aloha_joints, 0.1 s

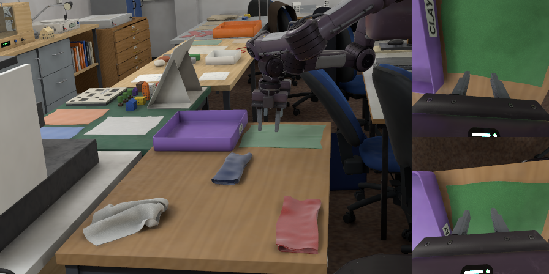R joints 12 7 -40 94 64 -101 66, 451 -100 62, 8 0 -100, -100 1 -8, 44. L joints 60 28 -83 90 -79 -30 57, 452 86 62, 8 0 -100, -100 1 -8, 44. Torso joints 838. Base. Camera 250 1988 618, 20 -94 -29, -98 -19 -7
[1.055, 0.483, -1.455, 1.564, -1.374, -0.517, 0.987, 0.40, 0.203, 0.131, -0.690, 1.649, 1.112, -1.769, 1.157, 0.40, 0.838, 0.000, 0.000, 0.000]

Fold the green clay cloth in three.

[1.092, 0.413, -1.537, 1.446, -1.322, -0.431, 0.942, 0.40, 0.193, 0.080, -0.621, 1.565, 1.096, -1.750, 1.114, 0.40, 0.839, 0.000, 0.000, 0.000]
